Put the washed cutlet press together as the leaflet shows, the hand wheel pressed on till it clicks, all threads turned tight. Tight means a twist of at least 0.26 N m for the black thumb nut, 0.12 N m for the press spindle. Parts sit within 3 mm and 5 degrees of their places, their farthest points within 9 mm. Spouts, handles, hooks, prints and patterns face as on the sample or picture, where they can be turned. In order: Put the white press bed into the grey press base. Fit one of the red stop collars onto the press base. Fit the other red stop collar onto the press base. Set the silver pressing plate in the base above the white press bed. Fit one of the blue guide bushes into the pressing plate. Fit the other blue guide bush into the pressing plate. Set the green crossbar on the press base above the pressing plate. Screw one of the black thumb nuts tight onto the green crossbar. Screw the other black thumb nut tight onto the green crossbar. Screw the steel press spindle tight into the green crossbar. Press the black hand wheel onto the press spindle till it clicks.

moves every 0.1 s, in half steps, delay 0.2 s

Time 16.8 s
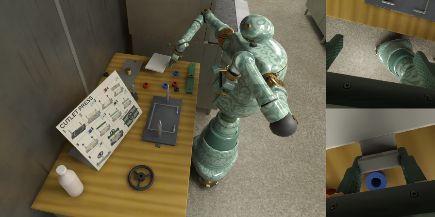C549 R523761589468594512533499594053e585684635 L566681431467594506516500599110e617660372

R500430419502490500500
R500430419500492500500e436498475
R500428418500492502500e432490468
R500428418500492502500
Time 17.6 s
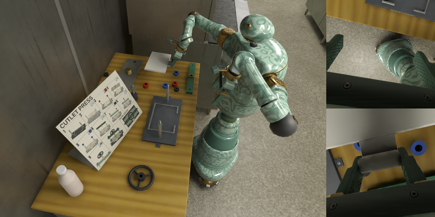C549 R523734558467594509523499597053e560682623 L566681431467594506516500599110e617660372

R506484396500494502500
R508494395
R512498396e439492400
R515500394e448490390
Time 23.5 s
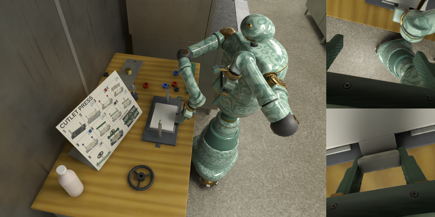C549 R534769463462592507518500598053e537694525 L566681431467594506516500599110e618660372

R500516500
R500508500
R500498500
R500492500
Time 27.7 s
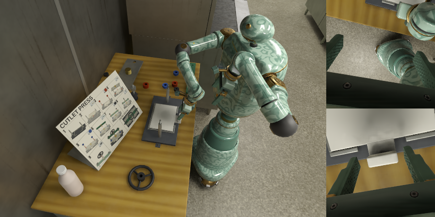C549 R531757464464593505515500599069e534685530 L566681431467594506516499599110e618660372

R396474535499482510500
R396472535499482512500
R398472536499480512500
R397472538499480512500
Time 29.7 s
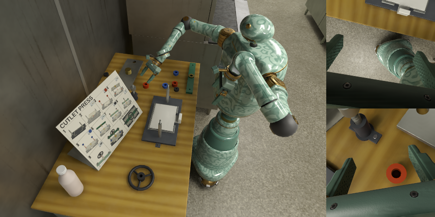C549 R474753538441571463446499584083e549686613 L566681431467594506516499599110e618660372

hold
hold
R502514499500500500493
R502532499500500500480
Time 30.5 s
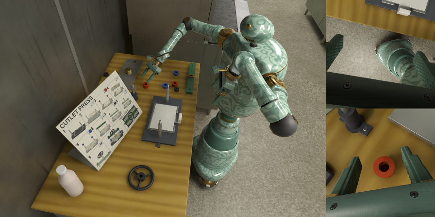C549 R475761544441570460443499582063e551690614 L566681431467594506516500599110e617660372

R502542500500500500500
R502528500
R500512500
R500504500
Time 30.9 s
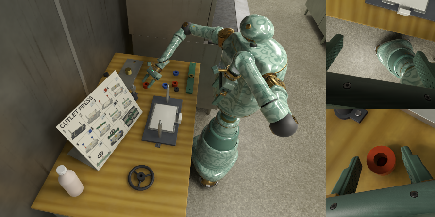C549 R475772544441570460443499582063e550697612 L566681431467594506516500599110e617660372

hold
hold
hold
hold
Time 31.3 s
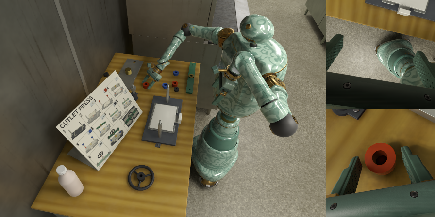C549 R475775544441570459443499582063e550698611 L566681431467594506516500599110e617660372

R500498502
R500496502
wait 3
R502500500500500500460
R502500500500500500460
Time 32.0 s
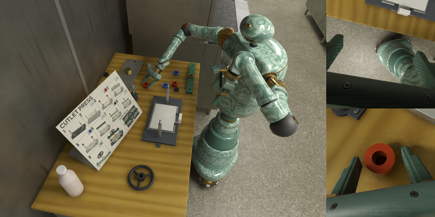C549 R475775544441570460443499582063e550698611 L566681431467594506516500599110e617660372

R500498500500500500460
R500498500500500500490
R500490500500500500490
R502474500500500500490
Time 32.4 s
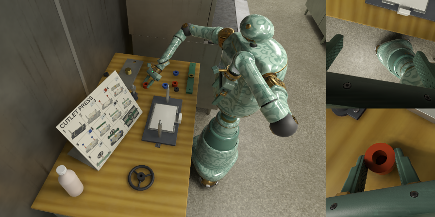C549 R475775544441570460443499582042e550698611 L566681431467594506516500599110e617660372

R507454496500498500500e503466511
R522436487500492500500e506456516
R539430477500488500500e515458522
R558432465500482500500e519462523
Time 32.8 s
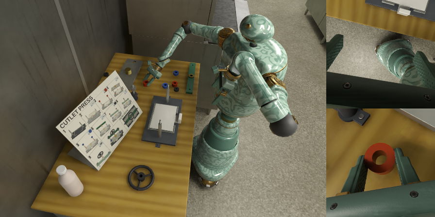C549 R476768543441570459442499581042e550694613 L566681431467594506516500599110e617660372

R571436458500476500500e521470522
R577438456500474500500e523474522
R578438454498474500500e520476518
R578438454499474498500
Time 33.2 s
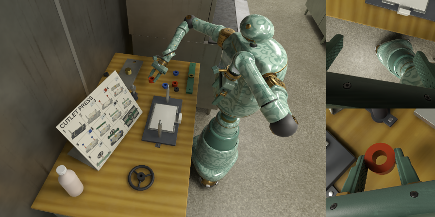C549 R489754536447570451431498572042e554686618 L566681431467594506516500599110e617660372

R577438456500474498500
R577438456500474500500
R577440456500474500500
R573442457500476500500
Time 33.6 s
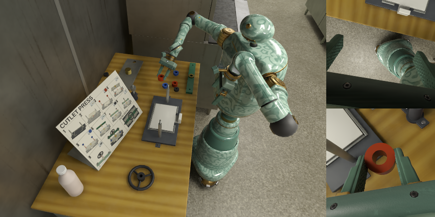C549 R505740527457570443419499559042e558682621 L566681431467594506516500599110e618660372

R561452464500478500500
R546464475500484500500
R529478485499490498500
R512490493
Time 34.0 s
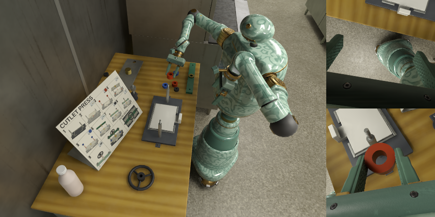C549 R518730520466570437411499546042e560678622 L566681431467594506516500599110e618660372

R505496497500498500500
hold
hold
R495500488
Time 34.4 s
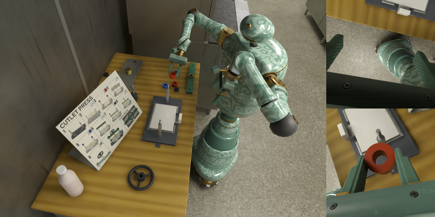C549 R522727518470570436409500542042e559678622 L566681431467594506516500599110e618660372

R488502476e477488478
R484504467e465486468
R481504462
R482502458
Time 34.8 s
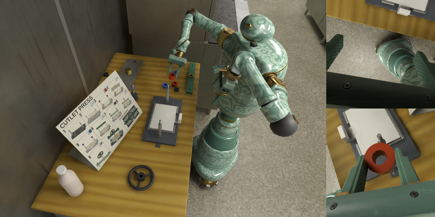C549 R520728514470570436409499542042e557676620 L566681431467594506516500599110e618660372

R481502460
R484502465
R488504472
R493514486
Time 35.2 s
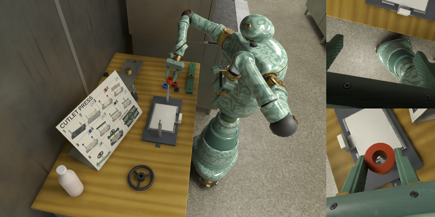C549 R516729506470570436409499542042e548675611 L566681431467594506516500599110e617660372

R497526495
R500534500
R501536502
R501530502
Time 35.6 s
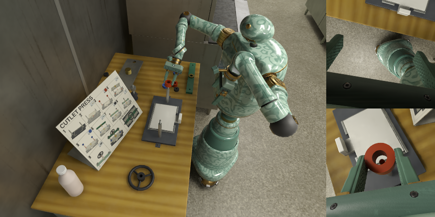C549 R514732503469570436409499542042e545676608 L566681431467594506516500599110e617660372

R502520500
R502516500e498502500
R500512500
R500506500
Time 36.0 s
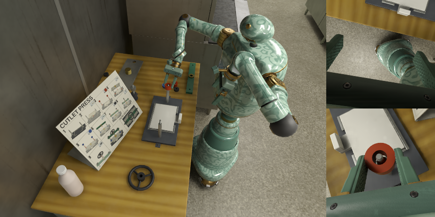C549 R515739503469570436409499542042e544680607 L566681431467594506516500599110e617660372

hold
hold
R502514500
R502532500
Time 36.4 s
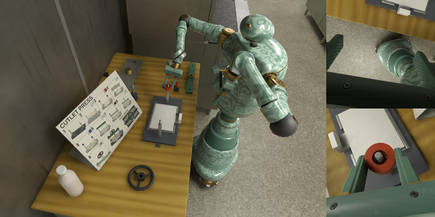C549 R515740503469570436409499542042e544680607 L566681431467594506516500599110e617660372

R500548500
R500560500
R500566500
R501566502e497538489
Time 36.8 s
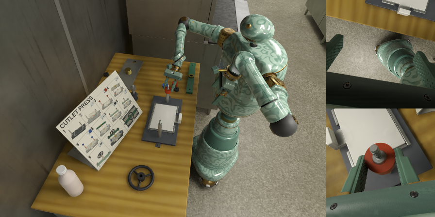C549 R515748503470570436409499542042e543684606 L566681431467594506516500599110e617660372

R500566502e498538491
R500564500e499540489
R502552500
R501536502
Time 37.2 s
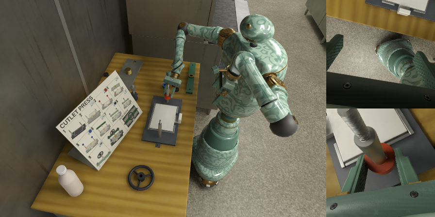C549 R515763503470570435409499542042e543693604 L566681431467594506516500599110e617660372

R502526500
R500518500e508524502
R500510500e507518504
Re503506503
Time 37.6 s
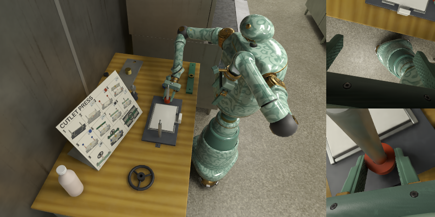C549 R515770503470570435409499542042e543699602 L566681431467594506516500599110e617660372

hold
hold
R502500500500500500516 L496508516502504500500
L492520533503508503497
L484534556503514505500
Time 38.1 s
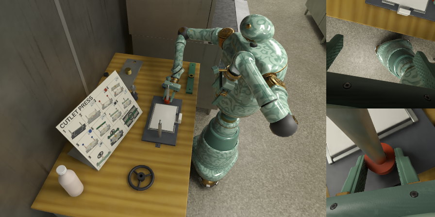C549 R515771503469570435409499542042e544701603 L566681431467594506516500599110e617660372

L478542571504518507500
L475548582506520508500
R500498502 L473554588508522508496
R504484509 L473554590508522508500
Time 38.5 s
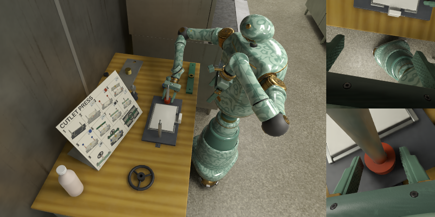C549 R515771503469570436409499542058e544701603 L562688441465593511525498597107e609662374

R510468519 L473554590506522508500
R516450533 L475554591506524508500
R518436544500502500500 L475554591508524508496
R505434555500508498500e535448550 L475554591508522508500
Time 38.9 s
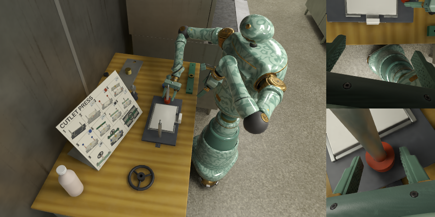C549 R515768505469570436409499542058e545699605 L556700460462590521540496591103e594668381

R482442562501514496505 L473552588508522510500
R450462568501524494500 L473554590508522510500
R426482570503532495503 L473554588508522508495
R414490571504534493500 L473554588506522508500
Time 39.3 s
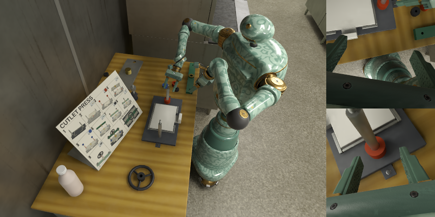C549 R516755516467571438412500547063e552689616 L550711479462587532555494583099e581677392

R411492572504536493504 L473554588506524510500
R411492572506538493500e500484502 L475554589508524510500
R413492573505536495503e495484497 L475554589508522508496
R413492573505536495500 L475554589508522508500
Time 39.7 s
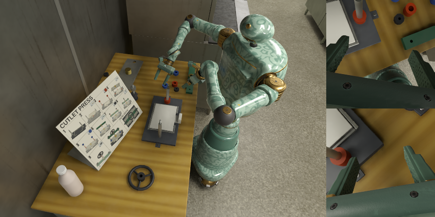C549 R499752531456574449426503567070e556687619 L544723498463583542569494572094e572687404

R413492573504536493504 L473554588508522510500
R416492571504538493500 L473554588506522510500
R415492573506538493503 L473554588506522510496
R415492573506536493500 L476554587508522508500
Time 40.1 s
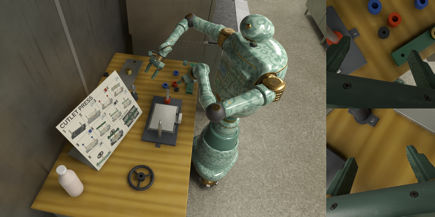C549 R482751545449577462444503583077e554684618 L540733515466579551579494561090e568697417

R415492573505536495503 L476554587508522508500
R418492572505538495500 L475552582506522510500
R418492572506538493503e460492453 L478548577506520510497
R421494569506536493500e457494444 L483536560504516507500
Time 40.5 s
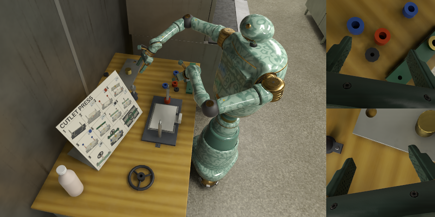C549 R462749562445581481471503596083e549684613 L533746536471574561589496546086e566707433

R426492564505532495500 L488524538503510505500
R442494549503526497500 L491512518
R461496533502518499500
R481498518 L500500500502500500500
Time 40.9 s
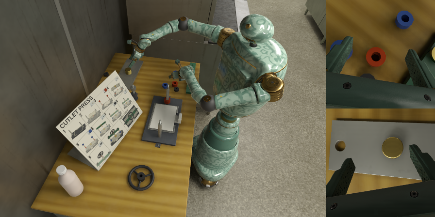C549 R446748575446584496494501600086e540683601 L530753549476571566594499535083e567711445

R495498505502502500500
hold
hold
R500500500 L500500498
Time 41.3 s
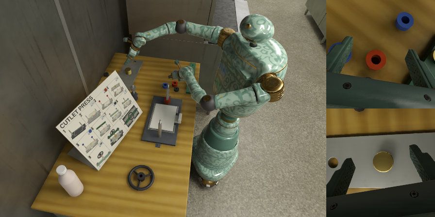C549 R439747582448585503505500600086e537684596 L529755550476570568594499534083e568712446

hold
hold
hold
L502498499
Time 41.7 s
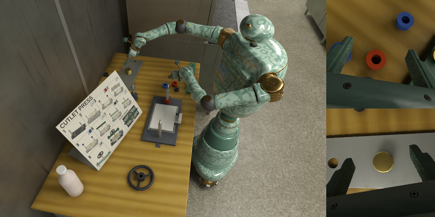C549 R439747582447585503505499600086e537685595 L529755550476570567594499534083e568712446

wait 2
L500500500
L500508500500500500493
L502520500
L502536499500500500480
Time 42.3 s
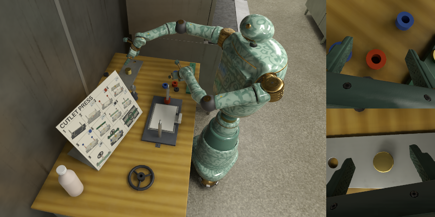C549 R439747582447585503505499600086e537685595 L529755550476570567594499534083e568712446

L502554499
L502560500
L502558500
L502546499
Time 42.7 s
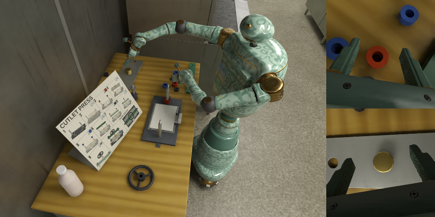C549 R439747582447585503505499600086e537685595 L529762550476570567594499534063e570716446

L502534499
L500520500500502500497
L500508500
L502502500500500500500
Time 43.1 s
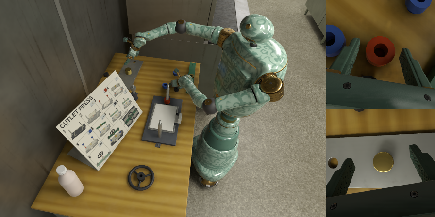C549 R439747582447585503505499600086e537685595 L529773550476570567594499535063e573722448

hold
hold
hold
hold
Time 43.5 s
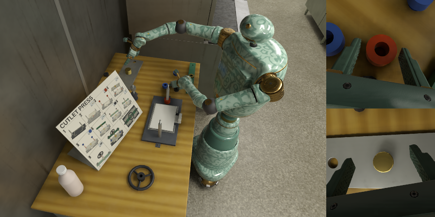C549 R439747582447585503505499600086e537685595 L529774550476570568594499534060e573722449

hold
hold
L500496500
hold
L501498502
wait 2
L500500498500500500460
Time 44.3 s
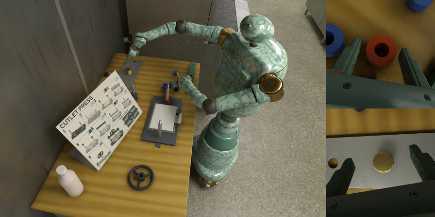C549 R439747582447585503505499600086e537685595 L529774550476570568594499534060e573722449

L500500498500500500460
L500498498500500500460
L502498500500500500490
L502496500500500500490
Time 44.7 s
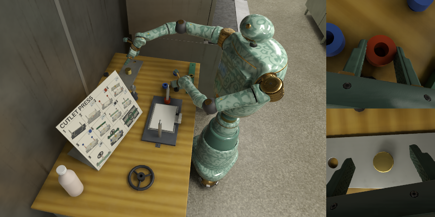C549 R439747582447585503505499600086e537685595 L529774550476570568594499534041e573722449

L502482500500500500490
L501462496
L504444478500498500500
L507434456502494500500
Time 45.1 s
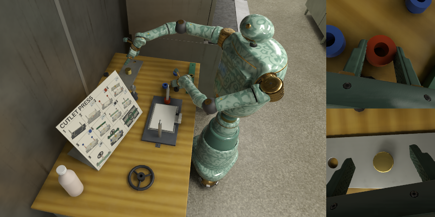C549 R439747582447585503505499600086e537685595 L529771550476570568594499534041e572721449

L510440430500492500500
L513452410500490500500
L515456403500488500500
L515456401500488500500
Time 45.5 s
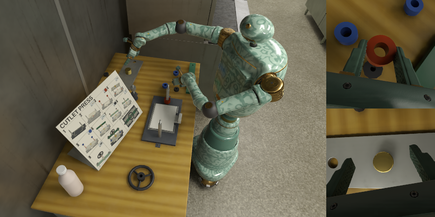C549 R439747582447585503505499600086e537685595 L531759539473570566592500538041e570716437

L515456401500490500500
L514456398500488498500
L514458398500488498500
L511458400500488500500
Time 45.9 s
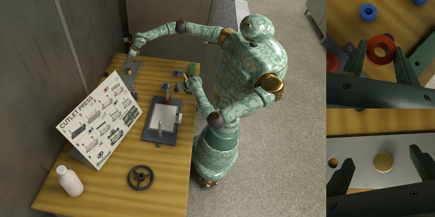C549 R439747582447585503505500600086e537685595 L534749518467569564589500546041e573712417

L507460399498488500500e540462417
L503462398498488500500e548462417
L496464396500488500500e555464423
L490468394500488500500
